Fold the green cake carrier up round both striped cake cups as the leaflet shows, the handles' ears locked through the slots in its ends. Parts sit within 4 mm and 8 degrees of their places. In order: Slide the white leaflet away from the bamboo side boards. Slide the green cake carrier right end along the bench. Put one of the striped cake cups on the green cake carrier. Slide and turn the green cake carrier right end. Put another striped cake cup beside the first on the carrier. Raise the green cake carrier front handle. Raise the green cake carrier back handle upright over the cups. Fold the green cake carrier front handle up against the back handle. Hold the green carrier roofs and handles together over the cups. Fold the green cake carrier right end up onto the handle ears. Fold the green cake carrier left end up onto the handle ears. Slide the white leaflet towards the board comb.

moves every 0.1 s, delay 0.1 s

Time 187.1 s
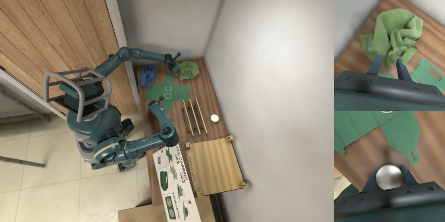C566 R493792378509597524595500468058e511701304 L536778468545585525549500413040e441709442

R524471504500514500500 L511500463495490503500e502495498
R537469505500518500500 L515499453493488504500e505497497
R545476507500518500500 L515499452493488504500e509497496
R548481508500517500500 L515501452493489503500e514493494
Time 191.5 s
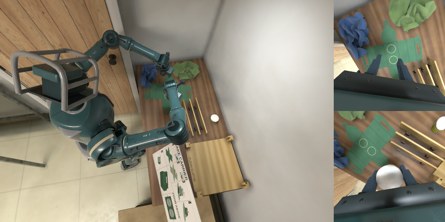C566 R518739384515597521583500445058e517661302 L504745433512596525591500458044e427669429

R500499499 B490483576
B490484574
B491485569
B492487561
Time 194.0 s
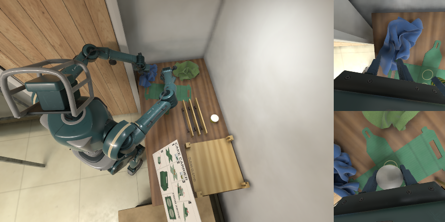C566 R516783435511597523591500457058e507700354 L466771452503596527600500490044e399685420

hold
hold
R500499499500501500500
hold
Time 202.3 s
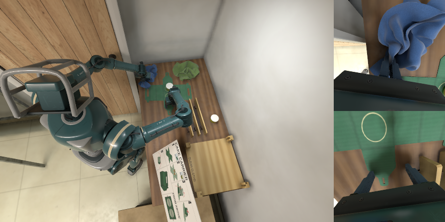C566 R520790392500600500599500513095e528694329 L466793452503596528600500490005e403703417

R486512515500509500500
R494517507
R499513501
R500505500500500500500 L500501500
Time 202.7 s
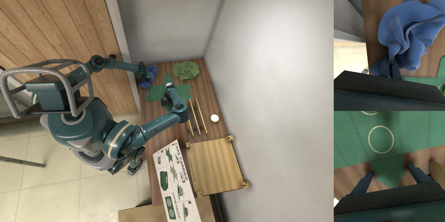C566 R516795396500600500600500505100e525698334 L466793452503596528600500490005e403703417

hold
R500504500500500500475
hold
hold
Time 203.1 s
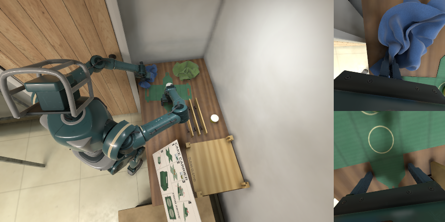C566 R515795396500600501600500505089e525698334 L466793452503596528600500490005e403703417

hold
R501504499
hold
R502503498
R503501498499499500500
R505500496499498500500
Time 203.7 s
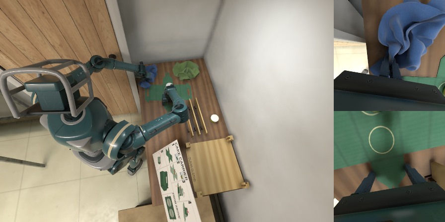C566 R515795396500600501600500505083e525698334 L466793452503596528600500490005e403703417

R507500494500497500500
R509500492500495500500
R510500490500493500500
R511500490499492500500
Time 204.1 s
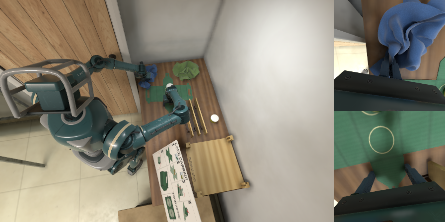C566 R519795394500600501600500510083e527698331 L466793452503596527600500490005e403703417

R511500489499492499500
R510500489499492499500
R508501489499492500500
R507501491499493500500
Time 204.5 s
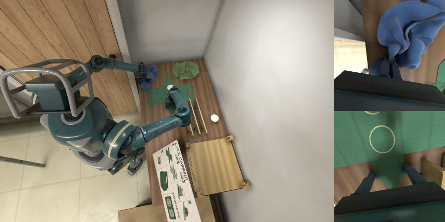C566 R522794390500600501598500518084e529697328 L467793451503596527600500490005e403703417

R505501492
R504501493498496499500
hold
hold
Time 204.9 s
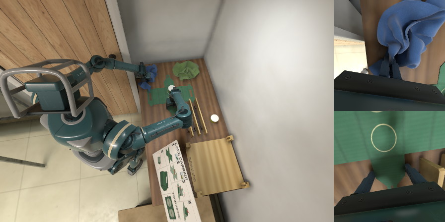C566 R523794389499600501598501520085e529697327 L467793451503596527600499490006e403703417

hold
R502501496
R501501497498498499500
R499501500499500499500 L497500505
R497501502499501499500
R494501504499503499500 L498497503
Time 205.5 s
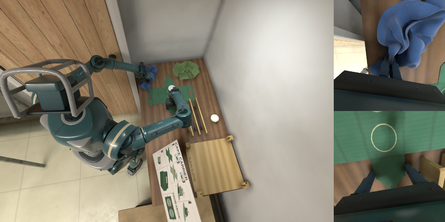C566 R522794390499600501598500518085e529697328 L467793451503596527600499490005e403703417

R493501506499504499500 L498493502
R492500508500505500500 L500488501
R492500509500505500500 L501485500
R494500508500505500500 L501483498
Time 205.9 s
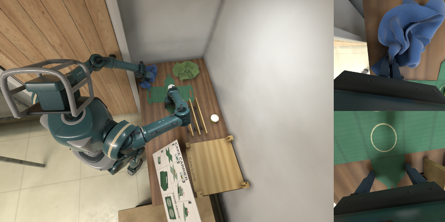C566 R519795392500600500599500512085e527698331 L466790452503596528600500490005e402700418

R495500507500504500500 L500482498
L500483499
R499500502500501500500 L501486499
L501490499
